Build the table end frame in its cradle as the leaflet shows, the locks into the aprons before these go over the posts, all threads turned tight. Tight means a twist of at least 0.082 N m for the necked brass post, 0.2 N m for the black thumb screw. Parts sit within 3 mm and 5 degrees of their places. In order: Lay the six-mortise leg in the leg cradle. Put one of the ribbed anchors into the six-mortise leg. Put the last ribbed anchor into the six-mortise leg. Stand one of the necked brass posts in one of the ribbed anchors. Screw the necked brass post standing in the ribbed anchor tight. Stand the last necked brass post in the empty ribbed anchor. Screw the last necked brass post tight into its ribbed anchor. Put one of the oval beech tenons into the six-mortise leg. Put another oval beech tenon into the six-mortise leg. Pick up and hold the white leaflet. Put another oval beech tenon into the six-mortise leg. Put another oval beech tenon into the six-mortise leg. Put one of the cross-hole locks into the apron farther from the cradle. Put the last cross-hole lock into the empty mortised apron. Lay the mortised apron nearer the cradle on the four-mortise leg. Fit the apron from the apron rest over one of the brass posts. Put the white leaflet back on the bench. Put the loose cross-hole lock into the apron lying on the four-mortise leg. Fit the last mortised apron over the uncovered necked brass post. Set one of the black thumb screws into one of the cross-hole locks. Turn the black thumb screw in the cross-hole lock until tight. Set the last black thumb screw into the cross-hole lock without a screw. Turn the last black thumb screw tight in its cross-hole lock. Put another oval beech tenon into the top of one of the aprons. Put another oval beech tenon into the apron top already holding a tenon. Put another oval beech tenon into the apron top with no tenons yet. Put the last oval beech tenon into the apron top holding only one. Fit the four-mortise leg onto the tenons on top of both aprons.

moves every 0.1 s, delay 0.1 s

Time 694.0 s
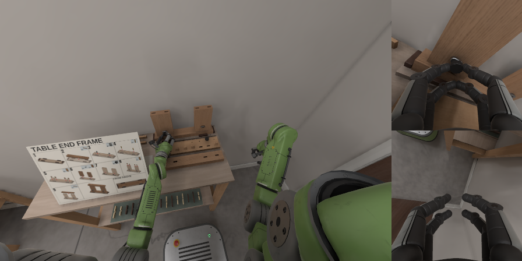C548 R589657342507599516457489590020t519482647i518518646m482518647r482482647e555623267 L457653375498521598581443514018t518516646i518482646m482495641r482504641e452640237

L495501498492499546500t500476489i500532484m500518490r500481490
L494501498491499552500t500478490i500530485m500517491r500483491
L493499498491500553500t500479491i500529487m500515493r500484492
L493498498491500552500t500481492i500527488m500513494r500486493
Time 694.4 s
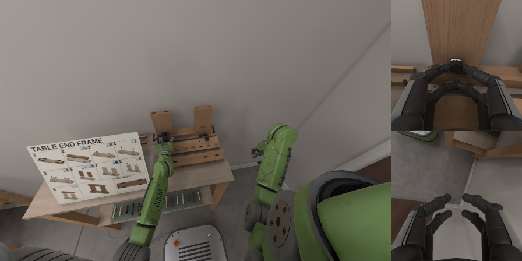C548 R589657342507599516457489590020t519482647i518518646m482518647r482482647e555623267 L455654375481526595598505518018t518516646i518482646m482494642r482505642e452639239

L494497499491500552500t500482492i500525489m500512494r500487494
L495495499491500552500t500483493i500524490m500511495r500489495
L495494498491500552500t500484493i500522491m500509495r500490495
L496494499491500552500t500485494m500508496r500491496
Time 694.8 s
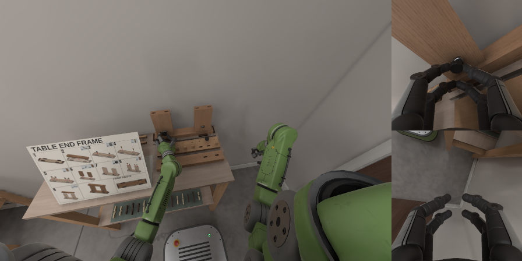C548 R589657342507599516457489590020t519482647i518518646m482518647r482482647e555623267 L452653375464519591568572512019t518516647i518482646m482494642r482505643e454639243

L498493499491499552500i500520492r500492496
L499493499491500552500t500486494m500507496r500493496
L499494499493500541500m500507497
L500496499497500521500i500519493r500493497
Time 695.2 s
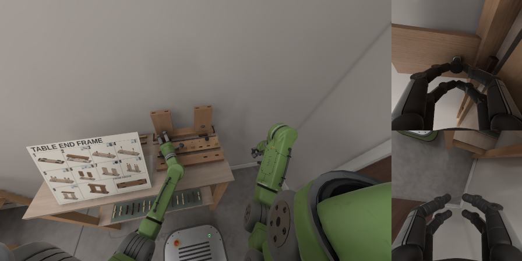C548 R589657342507599516457489590020t519482647i518518646m482518647r482482647e555623267 L451650374456501590501600499019t518516647i518482646m482493642r482505642e455639245

L500498499500500506500t500485494i500520492r500492496
Lt500484494i500521491m500509496
hold
L500499499500500499500t500492497i500511496m500504498r500496498
L500499498500500497500t500500499i500500501m500499500r500499500
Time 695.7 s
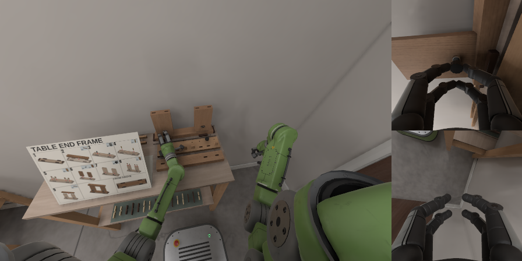C548 R589657342507599516457489590020t519482647i518518646m482518647r482482647e555623267 L451649374456498590490600498019t518516647i518482646m482493642r482505642e455639245

L500499498501500495500t500501500i500499500r500501500
L499499498502500493500t500501500i500498500m500498500r500502500
L499500499502499483500t500501500i500498500m500498500r500503500
L500501499501499466500t500502500i500497500m500497500r500503500
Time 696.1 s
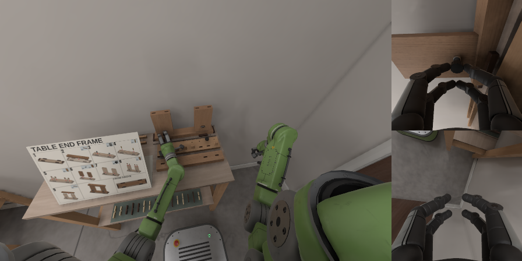C548 R589657342507599516457489590020t519482647i518518646m482518647r482482647e555623267 L451649374456500590496600499023t518519647i518480647m482492643r482507643e455639245

L501503499502498453500t500504499i500496500m500491502r500510502
L502504498504498449500t500504499i500497500m500490503r500512503
L503504499506497449500t500502499i500499500m500490503r500511503
L504503500507496450500t501500500i500501500r500507502
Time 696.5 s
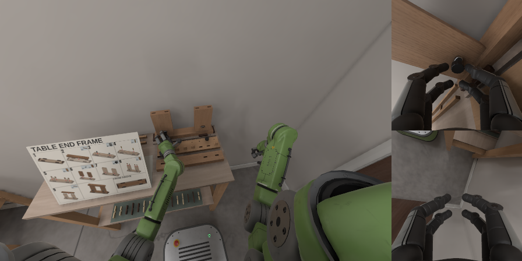C548 R589657342507599516457489590020t519482647i518518646m482518647r482482647e555623267 L451651374460521589552585503030t518523646i518477647m482485644r482514644e454637244

L504503500508496450500t500499500i500501500m500496501r500504501
L504503499509496450500
L505502499510496450500
L506500500511496450500r500501500
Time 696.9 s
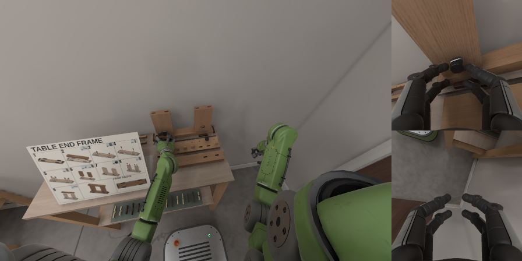C548 R589657342507599516457489590020t519482647i518518646m482518647r482482647e555623267 L454653374475533591594529515030t518523646i518477647m482478646r482521646e453637242

L505500500513497451500
L504499501515498451500
L503500500513499462500
L502499500507500480500
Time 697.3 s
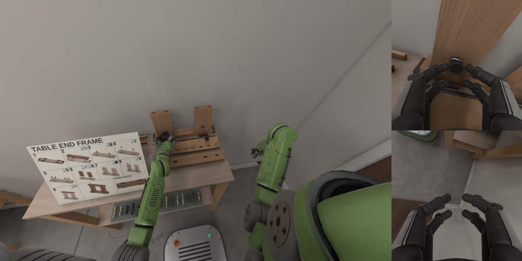C548 R589657342507599516457489590020t519482647i518518646m482518647r482482647e555623267 L456653375493527596589458518030t518523646i518477647m482478646r482522646e452639238

hold
L500499499
hold
hold
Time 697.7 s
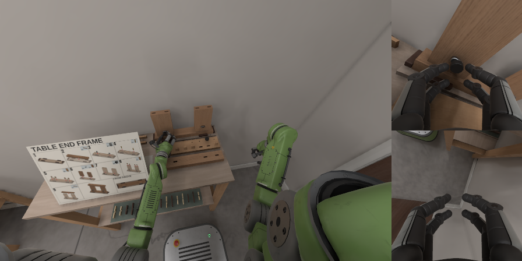C548 R589657342507599516457489590020t519482647i518518646m482518647r482482647e555623267 L457653375497522598580442515030t518523646i518477647m482478646r482522646e452640237

Lt500496500i500505500m500504500r500496500
hold
Lt500496500i500505500m500504500r500496500
Lt500496500i500501500m500504500r500496500
Lt500501500m500504500r500496500
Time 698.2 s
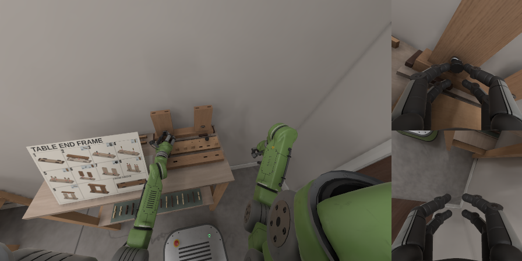C548 R589657342507599516457489590020t519482647i518518646m482518647r482482647e555623267 L457653375497522598580442515023t518520646i518481647m482482646r482519646e452640237

Lt500495498i500510497m500507498r500493498
Lt500484493i500526488m500522490r500478490
Lt500473487i500539478m500534480r500466480
L498500499498500511500t500471485i500541475m500531479r500469479
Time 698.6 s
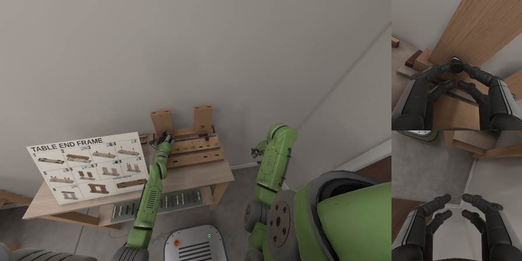C548 R589657342507599516457489590020t519482647i518518646m482518647r482482647e555623267 L457653375497522598580442515020t518518646i518482646m482494642r482506642e452640237

L497501499495499531500t500471485m500527483r500474483
L495501499492499547500i500540477m500525484r500475484
L494500499491500552500t500472486i500539477r500475485
L493499498491500553500t500473487m500524485r500476486
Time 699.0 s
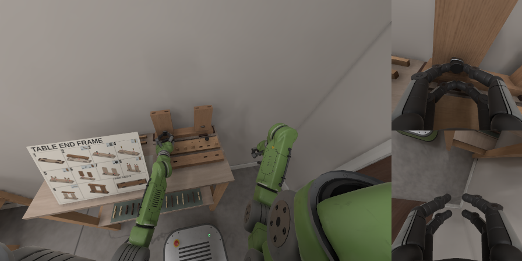C548 R589657342507599516457489590020t519482647i518518646m482518647r482482647e555623267 L455654375485526595597486519018t518517646i518483646m482495641r482505641e452639239

L494498498491500552500
L494497499491500552500t500474488i500538479m500523486r500477486
L495495499490500552500t500475488i500537480
L495495499490500553500m500522487r500478487
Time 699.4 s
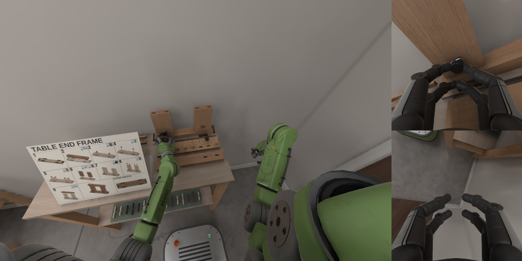C548 R589657342507599516457489590020t519482647i518518646m482518647r482482647e555623267 L452653375467521592580558515018t518517646i518483646m482495642r482505642e453638242

L496494499491500553500t500476489i500536481m500521488r500479488
L498494498491500552500
L499493499491500552500t500477489i500535481m500520488r500480488
L499494499493500541500i500534482m500520489r500481489
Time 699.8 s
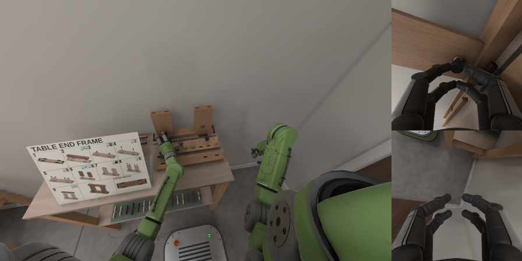C548 R589657342507599516457489590020t519482647i518518646m482518647r482482647e555623267 L451650374457505590518598503018t518517646i518483646m482495642r482505642e455638245

L500497499497500521500m500519489
Lt500477490i500533483
hold
hold
L500499499500500498500t500488495i500518493m500510495r500490495
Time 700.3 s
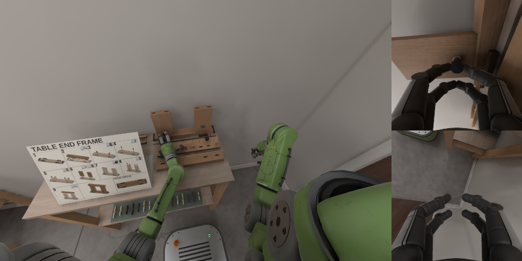C548 R589657342507599516457489590020t519482647i518518646m482518647r482482647e555623267 L451649375457497590490600498018t518517646i518483646m482495642r482505642e455638245

L499499498501500497500t500500499i500501500m500501500r500499500
L499499498501500494500t500501500i500499500m500499500r500501500
L499500499502500490500t500501500i500498500m500499500r500501500
L500501499501499474500t500501500i500498500m500498500r500502500
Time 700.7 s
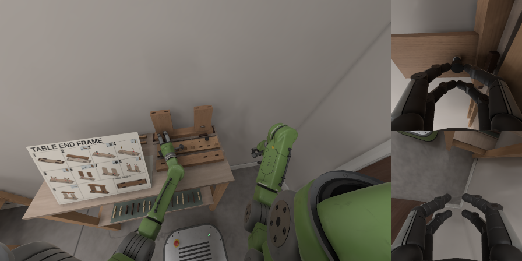C548 R589657342507599516457489590020t519482647i518518646m482518647r482482647e555623267 L451649374457499590497600499023t518520646i518481647m482493643r482507643e455638245

L500503499501498458500t500501500i500498500m500498500r500502500
L502503499503498450500t500503500i500497500m500497500r500503500
L503504499505497449500
Re500499500 L503503499507496449500t500501500m500494501r500506501e497502496
